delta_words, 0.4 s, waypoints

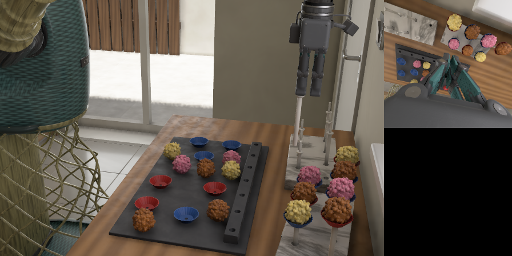R 248 317 947, -1 100 1, -23 1 -97, 5. Base. Camera 627, 0 40 92, 100 0 0

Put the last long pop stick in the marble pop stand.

R right 72 down 23 away 61 tipaway 0 close 5 B500500500
